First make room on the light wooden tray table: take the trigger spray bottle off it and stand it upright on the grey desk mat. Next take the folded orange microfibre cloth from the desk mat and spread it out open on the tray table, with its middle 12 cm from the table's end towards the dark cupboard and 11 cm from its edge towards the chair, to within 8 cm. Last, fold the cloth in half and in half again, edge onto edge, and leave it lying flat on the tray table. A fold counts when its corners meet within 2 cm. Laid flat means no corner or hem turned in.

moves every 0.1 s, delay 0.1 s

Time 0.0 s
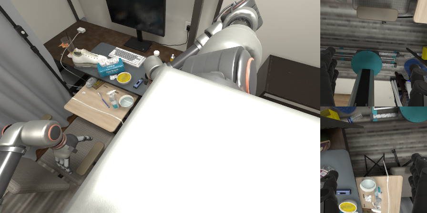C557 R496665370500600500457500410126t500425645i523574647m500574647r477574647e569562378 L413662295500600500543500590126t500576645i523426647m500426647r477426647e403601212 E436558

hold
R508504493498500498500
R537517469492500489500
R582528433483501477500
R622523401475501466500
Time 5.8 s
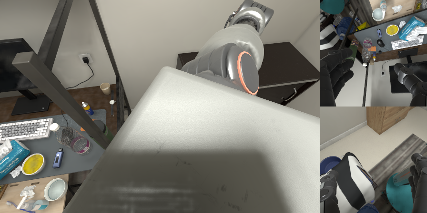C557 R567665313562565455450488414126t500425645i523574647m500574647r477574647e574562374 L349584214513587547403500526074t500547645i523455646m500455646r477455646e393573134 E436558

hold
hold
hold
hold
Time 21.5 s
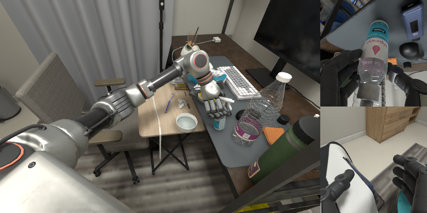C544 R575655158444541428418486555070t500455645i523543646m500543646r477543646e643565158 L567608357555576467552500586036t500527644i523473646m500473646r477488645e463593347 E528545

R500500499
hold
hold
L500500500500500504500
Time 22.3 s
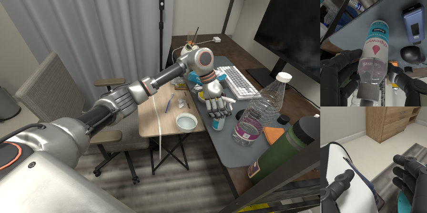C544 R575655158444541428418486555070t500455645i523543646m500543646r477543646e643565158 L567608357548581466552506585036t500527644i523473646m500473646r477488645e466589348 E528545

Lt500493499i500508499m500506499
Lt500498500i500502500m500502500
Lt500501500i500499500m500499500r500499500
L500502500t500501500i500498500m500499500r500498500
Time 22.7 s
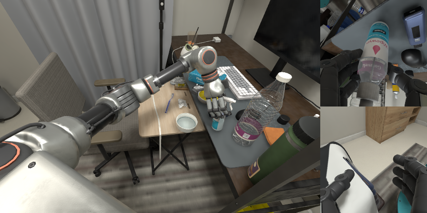C544 R576655158444541428418486555070t500455645i523543646m500543646r477543646e643565158 L567608357545582465551508585037t500527644i523473647m500472646r477488645e468587348 E528545

Lt500502500i500498500m500498500r500497500
Lt500502500i500498500m500498500r500497500
Lt500506500i500495500m500494500r500492501
Lt500512500i500489500m500489500r500480502
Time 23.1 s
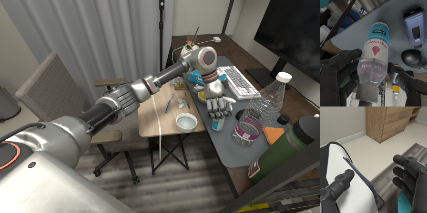C544 R576655158444541428418486555070t500455645i523543646m500543646r477543646e643565158 L567608357544582465551509585041t500529644i523471647m500470647r477486645e468588348 E528545

Lt500516500i500486500m500486500r500480502
Lt500511500i500490500m500490500r500478501
Lt500507500m500496500
Lr500491500
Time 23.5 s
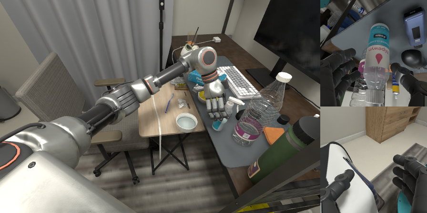C544 R576655158444541428418486555070t500455645i523543646m500543646r477543646e643565158 L567608357544582465551509585066t500542645i523459647m500458647r477466647e468588348 E528545

hold
hold
L499498501t500503500i500497500m500498500r500497500
L494490504t500505500i500494500m500495500r500494500
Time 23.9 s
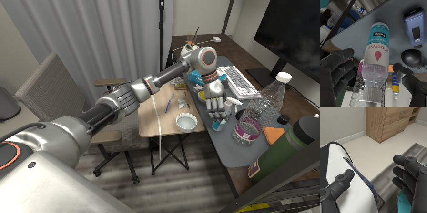C544 R576655158444541428418486555070t500455645i523543646m500543646r477543646e643565158 L567608357545582465551509585069t500544645i523458647m500457647r477458647e468588348 E528545

L488481508i500495500
L484475511
L483473513t500502500
L482472513
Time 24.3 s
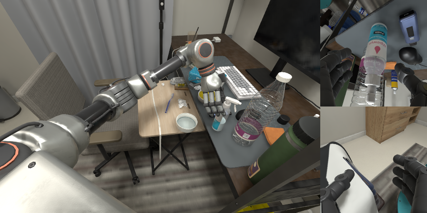C544 R576655158444541428418486555070t500455645i523543646m500543646r477543646e643565158 L562601360545582465551508586078t500548645i523453647m500453647r477452647e466584350 E528545

L481473514t500496500i500502500m500503500r500502500
L479474517500500499500t500494500i500505500m500505500r500508500
L476476522501500498500t500495500r500510500
L470478528501500496500i500505500m500505500r500505500
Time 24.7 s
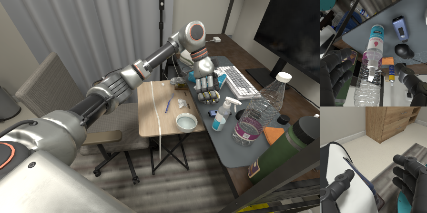C544 R575655158444541428418486555070t500455645i523543646m500543646r477543646e643565158 L554589367545582465551508585074t500547645i523454647m500455647r477454647e461578354 E528545

L466480533501500494500t500496500i500505500m500505500r500504500
L464480535501500494500t500495500i500505500m500505500
L463481535501500495500t500497500i500501500m500501500
L461486531503501499500i500502500m500502500r500502500
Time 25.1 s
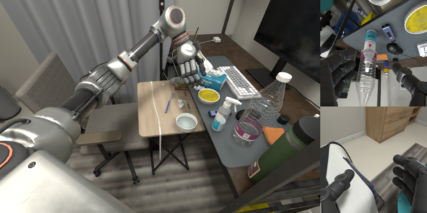C544 R576655158444541428418486555070t500455645i523543646m500543646r477543646e643565158 L540580380551579467552503586064t500542645i523460647m500460647r477461647e451573356 E528545

L458492527506503504500t500495500i500505500m500505500r500505500
L455496524508504509500r500505500e475473504
L453499522509504511500t500495500i500505500m500505500r500505500e472468504
L451500521509504512500t500495500i500505500m500505500r500504500e471469501
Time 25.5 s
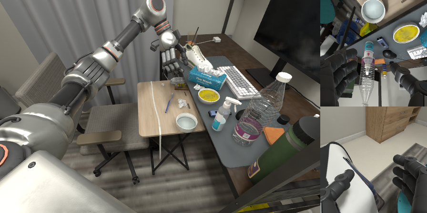C544 R575655158444541428418486555070t500455645i523543646m500543646r477543646e643565158 L521576392547583471555498584057t500539645i523464647m500464647r477465647e441565357 E528545

L451501521509504512500t500497500i500502500m500502500r500502500e474473499
L452501521509504513500t500492499i500504499m500504499r500504499e477476497
L452501521510505513500t500499500i500501500m500501500r500501500e478477497
L452500521510505513500t500495499i500504499m500504499r500504499e479477495
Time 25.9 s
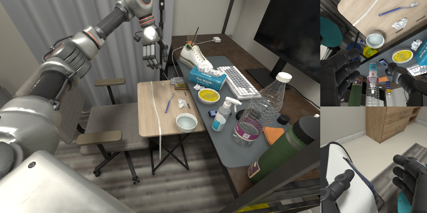C544 R576655158444541428418486555070t500455645i523543646m500543646r477543646e643565158 L500576402529594480560498580049t500534645i523467647m500468647r477468647e430553357 E528545

L452500521509504512500t500501500i500500501m500500501r500499500
L453501521509504512500i500499500r500499500
L456502519509504512500i500499500m500499500
L465501515507503510500t500501501
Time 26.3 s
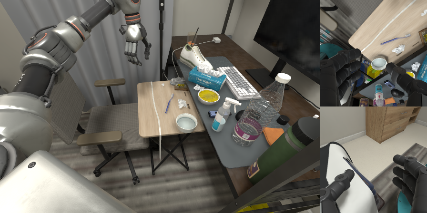C544 R576656158444541428418486555070t500455645i523543646m500543646r477543646e643566158 L478577411511599492566498575045t500532644i523469647m500469647r477469646e422546355 E528545

L475500511505502507500
L487500506
L497500502502501501500
hold
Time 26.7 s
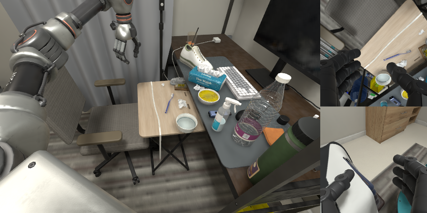C544 R576656158444541428418486555070t500455645i523543646m500543646r477543646e643566158 L466578416501600499569500573046t500533645i523469646m500469646r477469646e418544354 E528545

L500500499500500500500
R500500501 L500500500
B500500495
B500500485
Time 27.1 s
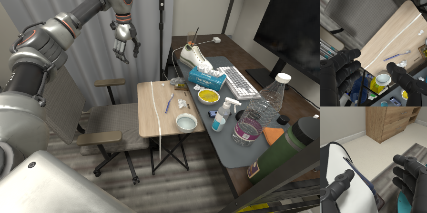C544 R576656158444541428418486555070t500455645i523543646m500543646r477543646e643566158 L466578416500600500569500572046t500533645i523469646m500469646r477469646e417544353 E528545

B500500474
B500500464
B501500455
B500500446
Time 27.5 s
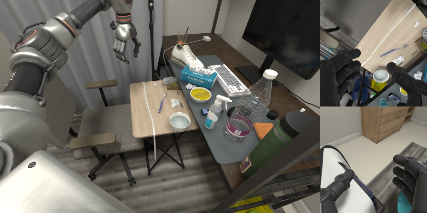C544 R576656158444541428418486555070t500455645i523543646m500543646r477543646e643566157 L466578416500600500569500572046t500533645i523469646m500469646r477469646e417544353 E528545

B500500439
B500501433
B500500428
B500500424
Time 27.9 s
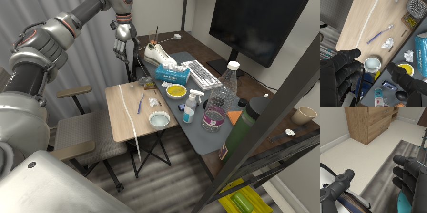C544 R576656158444541428418486555070t500455645i523543646m500543646r477543646e643566157 L466578416500600500569500572046t500533645i523469646m500469646r477469646e417544353 E528545

B500500421
B500500421
B500500422
B500500424
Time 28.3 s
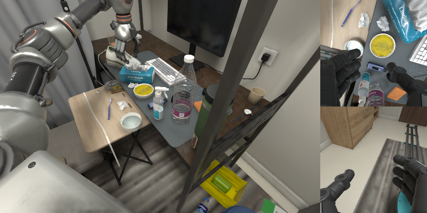C544 R575656158444541428418486555070t500455645i523543646m500543646r477543646e643566158 L466578416500600500569500572046t500533645i523469646m500469646r477469646e417544353 E528545

B500500427
B500500432
B500500438
B500500446
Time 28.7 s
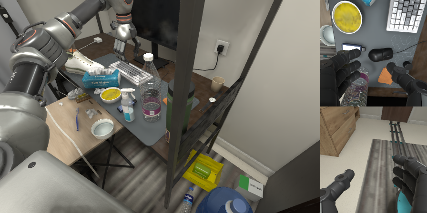C544 R575656158444541428418486555070t500455645i523543646m500543646r477543646e643566158 L466578416500600500569500572046t500533645i523469646m500469646r477469646e417544353 E528545

B500500454
B500500464
B500500474
B500500484
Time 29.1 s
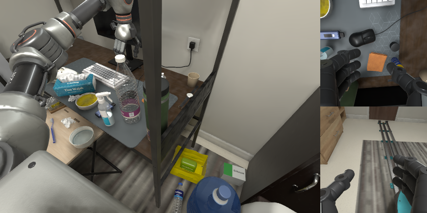C544 R575656158444541428418486555070t500455645i523543646m500543646r477543646e643566158 L466578416500600500569500572046t500533645i523469646m500469646r477469646e417544353 E528545

hold
hold
L501502499 B500500500
L505509494
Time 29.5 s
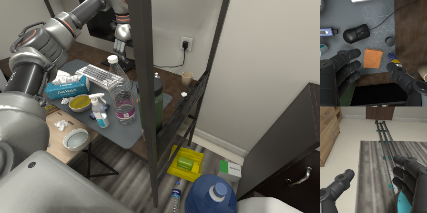C544 R576656158444541428418486555070t500455645i523543646m500543646r477543646e643566158 L466578416500600500569500572046t500533645i523469646m500469646r477469646e417544353 E528545

L511519489499501501500
L517530483499502501500
L522537478499503501500
L523540476499503501500
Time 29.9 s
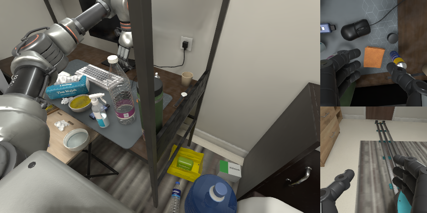C544 R575656158444541428418486555070t500455645i523543646m500543646r477543646e643566158 L471586412499600500570501571046t500533645i523469646m500469646r477469646e416548353 E528545

L523541475499502500500
L520543476499502500500
L516544477499502500500
L511543479499501500500
